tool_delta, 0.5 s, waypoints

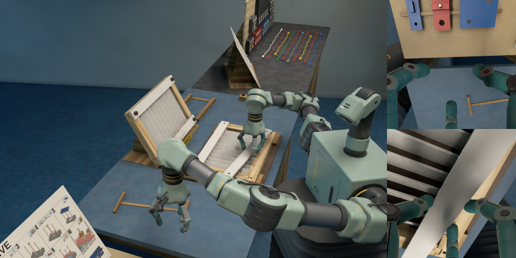R 249 983 1533, 0 100 0, 86 0 -51, 45, tips 0 -36 147, 22 15 146, -24 16 146. L -59 855 953, 0 100 0, -99 0 -12, 68, tips 0 42 147, 37 -21 146, -36 -21 146. Base. Camera 1886, 0 50 87, 100 0 0

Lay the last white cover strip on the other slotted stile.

R563530499500501479485t500507498i498493498m500496499 L500501500500500500500t500499500i500500500m500500500 B500500500
